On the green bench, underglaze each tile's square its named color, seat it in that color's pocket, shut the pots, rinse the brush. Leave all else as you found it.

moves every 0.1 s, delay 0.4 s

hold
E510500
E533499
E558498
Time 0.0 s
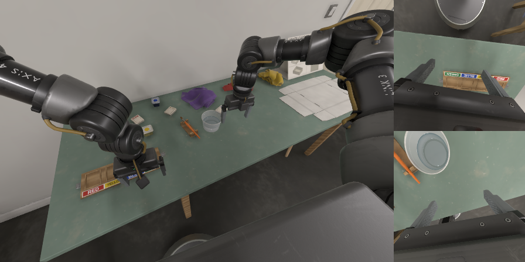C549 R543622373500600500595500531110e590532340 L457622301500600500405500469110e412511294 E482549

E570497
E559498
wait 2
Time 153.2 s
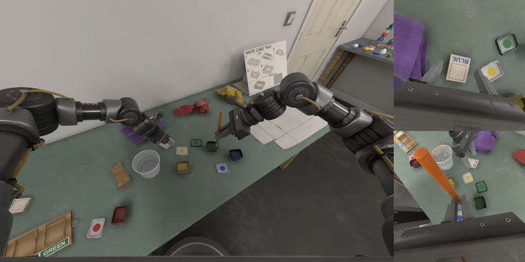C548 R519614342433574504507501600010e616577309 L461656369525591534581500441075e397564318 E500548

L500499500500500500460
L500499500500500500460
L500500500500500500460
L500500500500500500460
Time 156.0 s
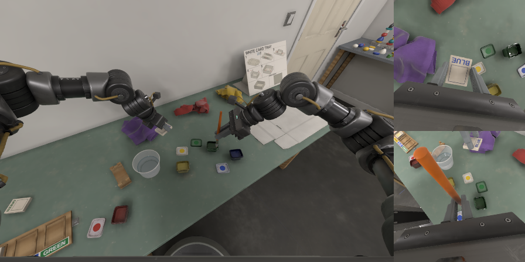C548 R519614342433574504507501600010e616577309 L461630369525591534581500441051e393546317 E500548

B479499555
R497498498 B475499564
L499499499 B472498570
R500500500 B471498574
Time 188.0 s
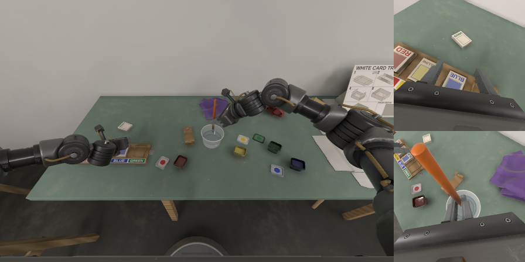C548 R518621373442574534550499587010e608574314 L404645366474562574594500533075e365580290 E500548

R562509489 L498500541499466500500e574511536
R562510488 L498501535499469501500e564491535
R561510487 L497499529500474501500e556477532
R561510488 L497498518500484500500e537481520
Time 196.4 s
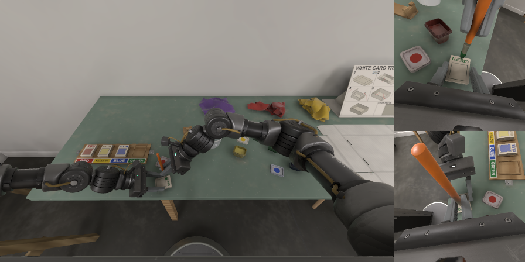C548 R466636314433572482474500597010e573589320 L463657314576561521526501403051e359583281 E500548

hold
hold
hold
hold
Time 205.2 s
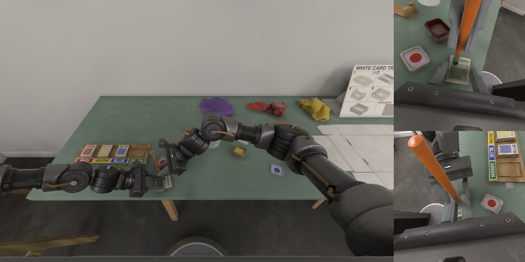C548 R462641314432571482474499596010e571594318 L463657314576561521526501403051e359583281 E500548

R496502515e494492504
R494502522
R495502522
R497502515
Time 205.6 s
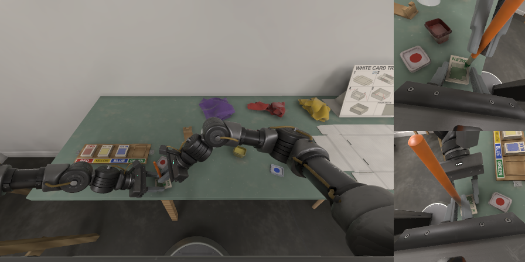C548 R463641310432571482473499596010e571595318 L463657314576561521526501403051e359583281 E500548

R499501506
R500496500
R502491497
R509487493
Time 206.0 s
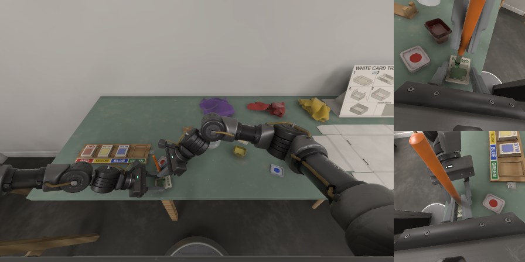C548 R461641317432571481473500596010e569592320 L463657314576561521526501403051e359583281 E500548

R516489491
R513493494
hold
R501500500
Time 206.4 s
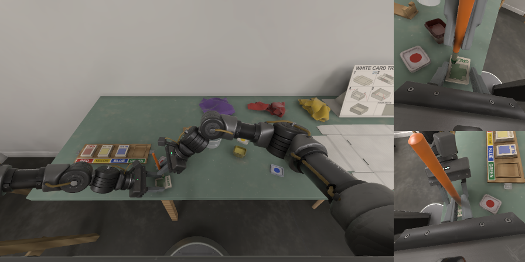C548 R462639317432571482474499596010e570591320 L463657314576561521526501403051e359583281 E500548

hold
hold
hold
hold
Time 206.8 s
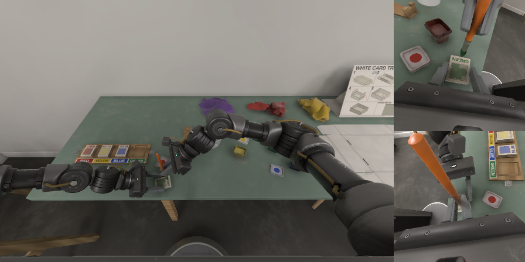C548 R466636315432571482473499596010e574590320 L463657314576561521526501403051e359583281 E500548

hold
hold
hold
hold
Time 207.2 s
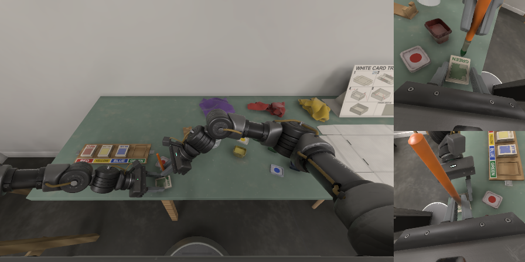C548 R466636314432571482473499596010e574590320 L463657314576561521526501403051e359583281 E500548

hold
hold
hold
hold
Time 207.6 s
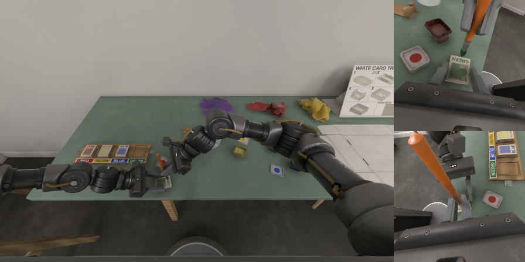C548 R466636314432571482473500596010e574590320 L463657314576561521526501403051e359583281 E500548

hold
hold
hold
hold
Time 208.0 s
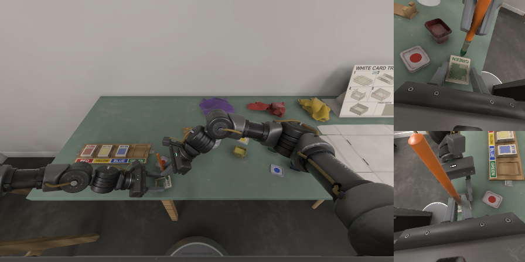C548 R466636314432571482473500596010e574590320 L463657314576561521526501403051e359583281 E500548

hold
R480507492499500503500
R464512485498500505500
R469511487498500504500
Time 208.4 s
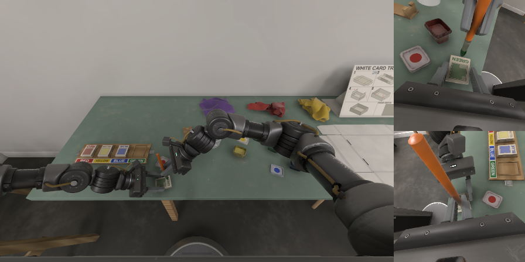C548 R466636314432571482473500596010e574590320 L463657314576561521526501403051e359583281 E500548

hold
R499504500
R502506499
R502506494
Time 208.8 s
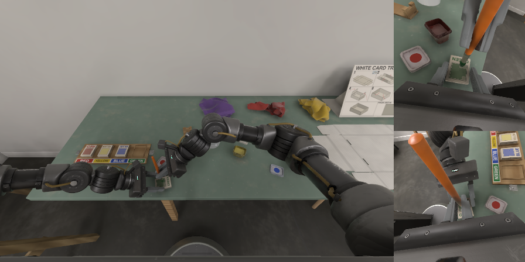C548 R457639311430568480473500596010e567595318 L463657314576561521526501403051e359583281 E500548

R503503490
R503503490
R502503495
R500503504
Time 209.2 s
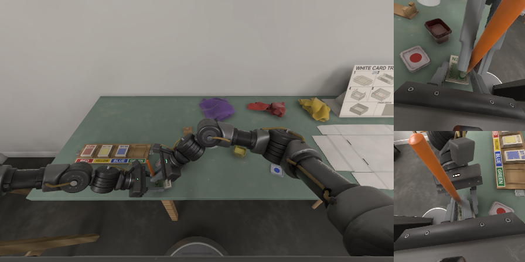C548 R456641310429567480473500596010e567597317 L463657314576561521526501403051e359583281 E500548

R498503509
R498503509
hold
R501503497
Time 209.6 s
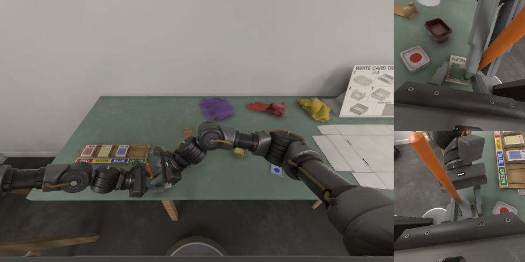C548 R457641308428567481474500596010e567597317 L463657314576561521526501403051e359583281 E500548

R503503492
R503503491
R502503495
R499503503
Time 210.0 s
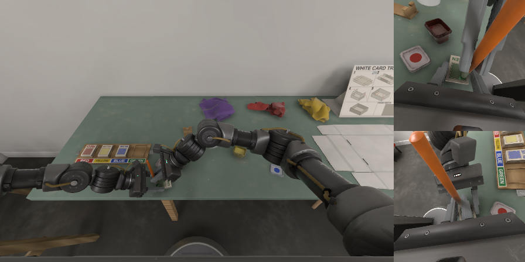C548 R456641310429567479473501596010e567597317 L463657314576561521526501403051e359583281 E500548

R498503509
R498503509
R499502506
R500499503
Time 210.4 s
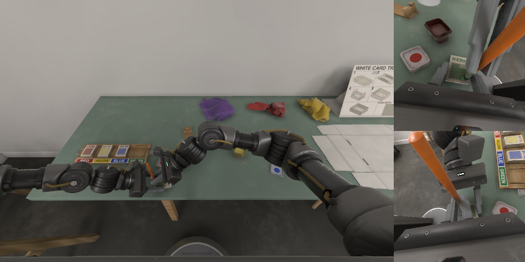C548 R457641308428567481474500596010e567597317 L463657314576561521526501403051e359583281 E500548

R502496503
R511495508
R520498514
R517503512
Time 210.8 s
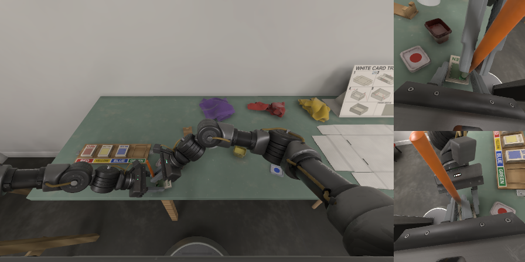C548 R456641310429567479473501596010e567597317 L463657314576561521526501403051e359583281 E500548

R508507503
R503506490e506503498
R504503482
R505503484
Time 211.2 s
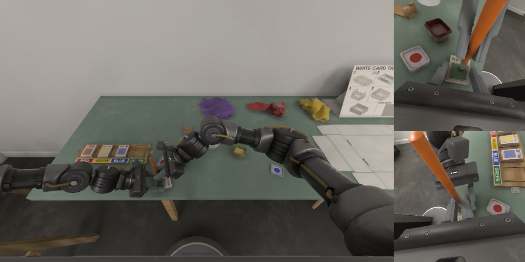C548 R461640314429568480473500596010e572595318 L463657314576561521526501403051e359583281 E500548

R503503494
R498503507
R495503516
R496503516
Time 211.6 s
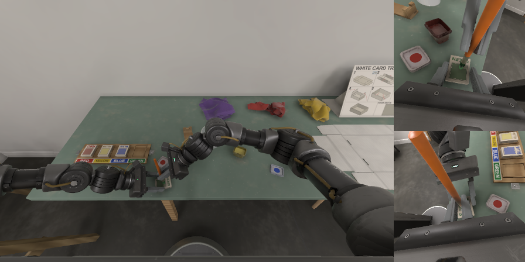C548 R463641310428567481474499596010e574597317 L463657314576561521526501403051e359583281 E500548

R499503507
R502503493
R505503484
R505503484
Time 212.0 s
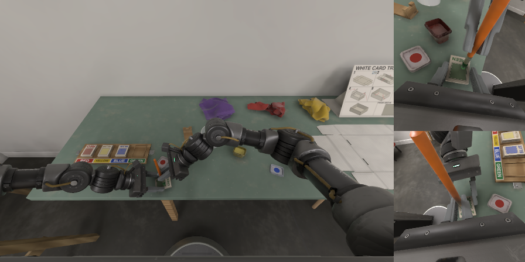C548 R462641313429567479473501596010e572595318 L463657314576561521526501403051e359583281 E500548

R502502492
R500499497
R500494500
R504489509
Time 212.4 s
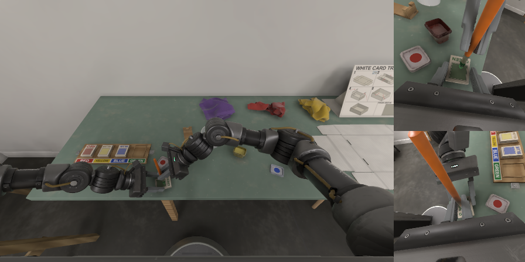C548 R463641310428567481474499596010e574597317 L463657314576561521526501403051e359583281 E500548

R508487518
R507491516
hold
hold
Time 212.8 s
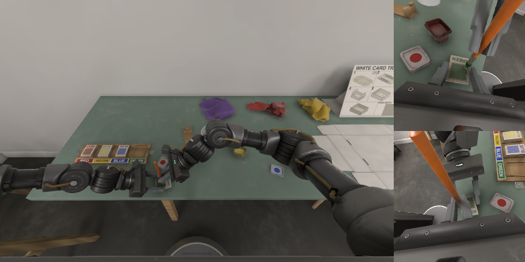C548 R464639310429568480473500596010e574595317 L463657314576561521526501403051e359583281 E500548

hold
hold
hold
hold
